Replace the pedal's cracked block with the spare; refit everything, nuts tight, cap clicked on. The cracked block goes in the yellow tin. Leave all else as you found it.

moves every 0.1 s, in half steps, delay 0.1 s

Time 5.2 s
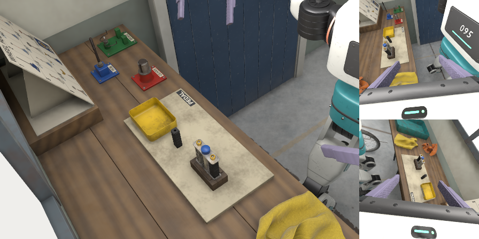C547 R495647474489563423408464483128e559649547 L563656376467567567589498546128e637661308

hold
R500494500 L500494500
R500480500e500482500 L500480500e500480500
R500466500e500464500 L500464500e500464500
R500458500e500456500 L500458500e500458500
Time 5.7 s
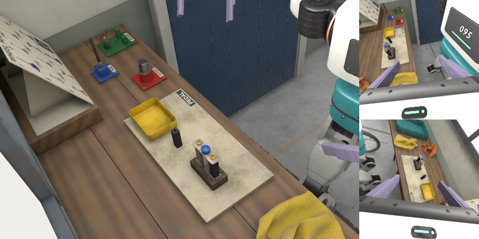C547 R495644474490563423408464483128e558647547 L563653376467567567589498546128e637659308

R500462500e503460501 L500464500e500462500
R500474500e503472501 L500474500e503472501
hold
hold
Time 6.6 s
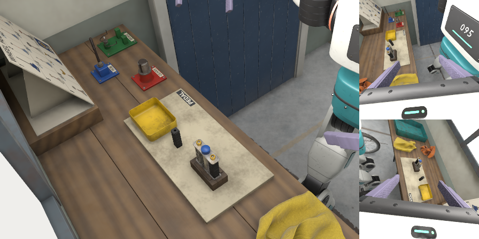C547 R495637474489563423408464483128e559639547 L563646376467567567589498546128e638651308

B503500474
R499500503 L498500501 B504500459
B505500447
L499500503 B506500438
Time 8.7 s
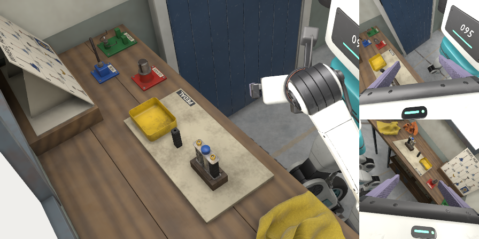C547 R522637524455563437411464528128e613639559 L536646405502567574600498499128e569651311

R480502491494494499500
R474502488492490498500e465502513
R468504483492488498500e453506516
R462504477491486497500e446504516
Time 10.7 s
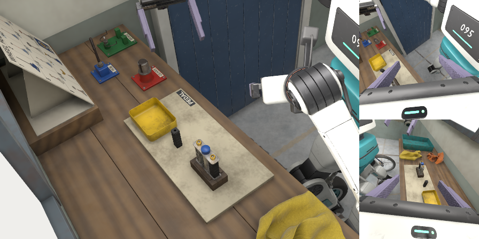C547 R475656461524552418406493468128e531634543 L536646405502567574600498499128e569651311

R485534410512484500500e445480426
R489534417513486501500e454482428
R494532423513488501500e458480427
R496528431513488501500e467484431
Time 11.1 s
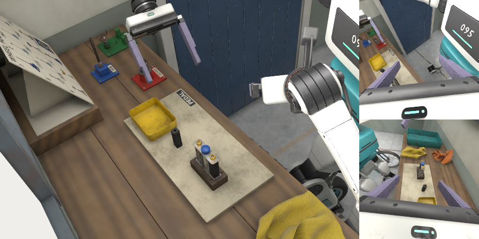C547 R472664442534560427410497456128e517630526 L536647405502567574600498499128e569651311

R499526439512490504500e476482440
R499524446510492505500e483482447
R500518455510492505500
R500516462509492503500
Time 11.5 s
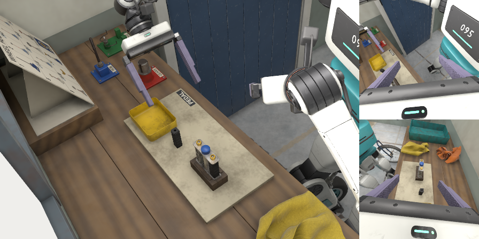C547 R472669429538567436414499449128e512626512 L536647405502567574600498499128e569651311

R500514471507494503500
R501510480504496502500e498490478
R501504487e499490487
R500500493501500502500
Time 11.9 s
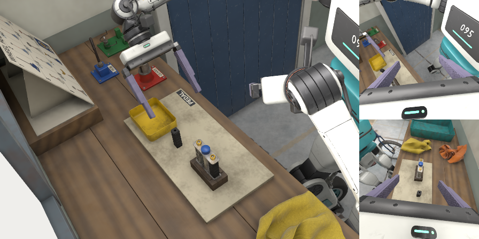C547 R472672423539570441417500445128e509625504 L536646405502567574600498499128e569651311

hold
hold
R507514488500500500460 L470514498499480498460
R515528476500500500460 L440528496497458499460
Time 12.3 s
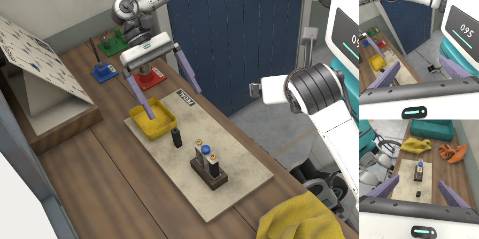C547 R472672423539571441416500445128e509624503 L535647405501567574600498501128e569651311

R518534472500500500460 L425536494497446499460
R515530476 L420538494497442499460
R509518485500500500460 L417538494497442499468
R504506495500500500466 L418538491496440500500
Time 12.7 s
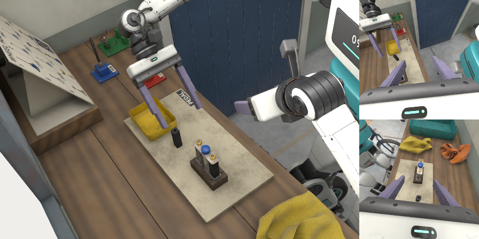C547 R476679417539571441417500445083e509626503 L518655404473569567592497540080e572651308

L419538488496440500500
L420538487497442499500
L420538487497440499500
L423538488494440499500
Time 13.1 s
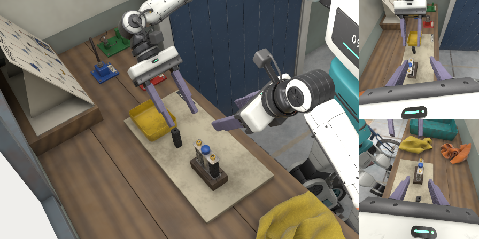C547 R476679417539571441416500445060e509627503 L501663401448571548566498575071e569650310

L430534488494446499500
L440528488497454499500
L464518492498472501500
hold
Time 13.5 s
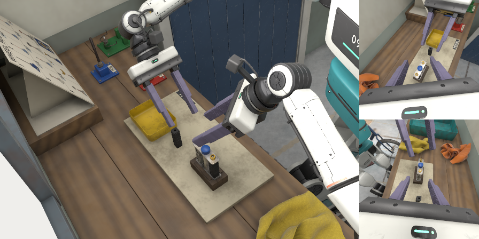C547 R476679417539571441417500445060e509627503 L488670399436572525536499593071e560649318

hold
hold
R507522486500500500485 L500524500500500500466
R515546471 L500548500
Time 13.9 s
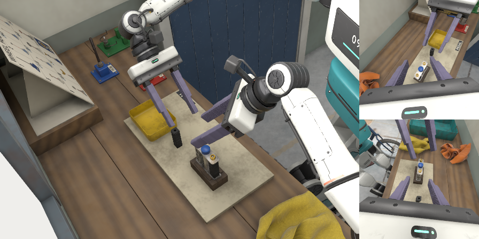C547 R476679417539571441416500445060e509627503 L486671399434572522532500595071e559649320

R523562462 L499560498500498500500
R523564459 L499560498
R524556463 L500548500
R522544467 L500534500
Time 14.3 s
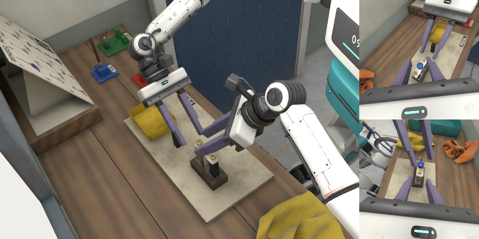C547 R481693408539571441417500445045e508632500 L486684399434572521531500595039e561656319

R519536471 L501518502
R517530475e496504483
R509518485e498500489 L500500500
hold
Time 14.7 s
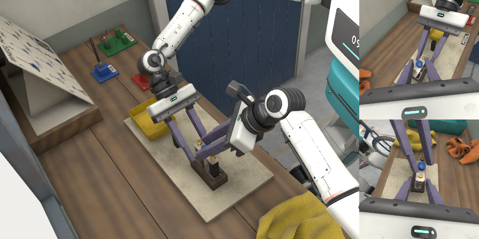C547 R485700403539571441417500445045e507635497 L486687399434572522531500595037e562658319

hold
hold
R500500500500498500460 L500500500500500500464
R500498500500498500460
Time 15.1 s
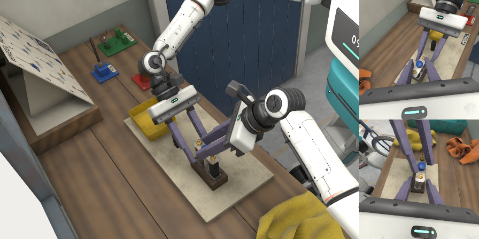C547 R485700402539571441417500445045e507635497 L486687399434572522531500595037e562658319

R500500500500500500460
hold
R500500500500500500474
hold
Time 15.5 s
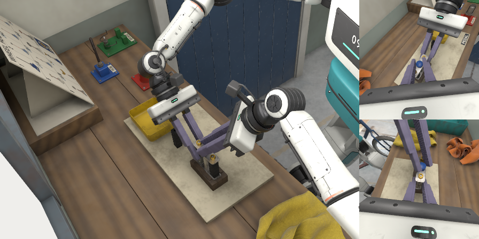C547 R485700402539571441417500444018e507635497 L486687399434572522531500595022e562658319

hold
R500504500 L500496500
R500510500 L500490500
R498516501 L500486500
R498520501 L502484499
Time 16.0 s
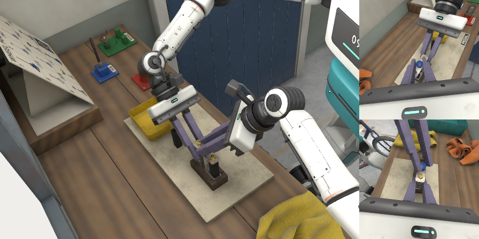C547 R485700402540570441417500444018e507635497 L486685399434572522531500595022e561658319

R499526503 L499490498
R499530503 L497490499
L497490499
R499532503 L496492498
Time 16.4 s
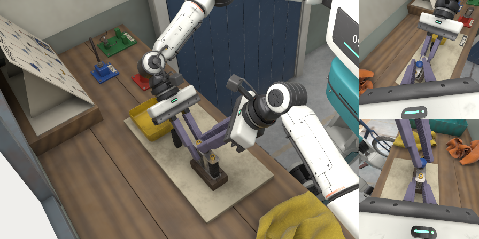C547 R485700402540570441417500444018e507636497 L487683399434572522531500595022e561656319

L496496498
hold
L497502499
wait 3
L494504499
hold
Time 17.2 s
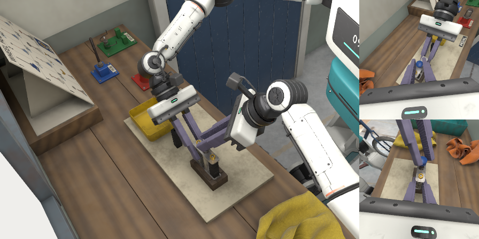C547 R485700402540570441417500444018e507636497 L486681399434572522531500595022e561656319

L494504499
hold
hold
hold
R499524503 L521500496501500497500
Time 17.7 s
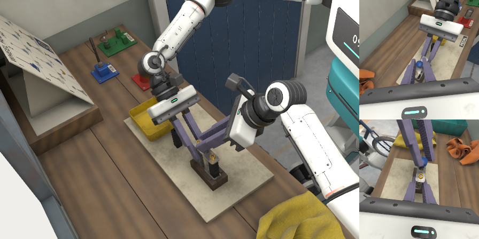C547 R485700402540570441417500444018e507636497 L486682399434572522531500595022e561656319

R499516503 L547498491
R499508503 L571506485500500496500
R499502503 L586520485
R499500503 L578546488498500497500e536514475
